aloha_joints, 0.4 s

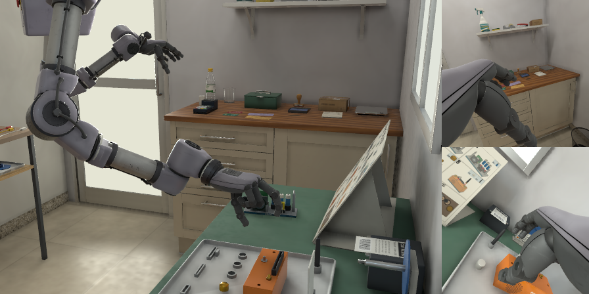R joints -23 20 84 -62 -40 102, 362 -495 129, 29 -36 -89, 63 -63 46, 71, tips 15 4 124, 24 90 126, 5 90 125, -11 40 66, -27 38 59. L joints -15 9 140 -18 -62 56, 438 333 419, 62 -13 -77, -64 -65 -41, 96, tips 15 13 123, 26 -106 124, 5 -107 125, -16 -106 122, -40 -102 103. Torso joints 678. Base. Camera -118 -1329 550, 40 88 -26, 91 -41 -1
[-0.255, 0.155, 2.443, -0.309, -1.084, 0.984, 1.00, 0.015, 0.013, 0.123, 0.026, -0.106, 0.124, 0.005, -0.107, 0.125, -0.016, -0.106, 0.122, -0.040, -0.102, 0.103, -0.402, 0.349, 1.472, -1.085, -0.699, 1.777, 0.74, 0.015, 0.004, 0.124, 0.024, 0.090, 0.126, 0.005, 0.090, 0.125, -0.011, 0.040, 0.066, -0.027, 0.038, 0.059, 0.678, 0.000, 0.000, 0.000]

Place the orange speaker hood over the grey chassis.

[-0.253, 0.156, 2.442, -0.311, -1.084, 0.984, 1.00, 0.015, 0.013, 0.123, 0.026, -0.105, 0.124, 0.005, -0.107, 0.125, -0.016, -0.106, 0.122, -0.040, -0.102, 0.103, -0.579, 0.577, 1.397, -1.141, -0.645, 2.095, 0.77, 0.015, 0.003, 0.124, 0.025, 0.091, 0.126, 0.005, 0.091, 0.125, -0.011, 0.040, 0.066, -0.027, 0.038, 0.059, 0.678, 0.000, 0.000, 0.000]
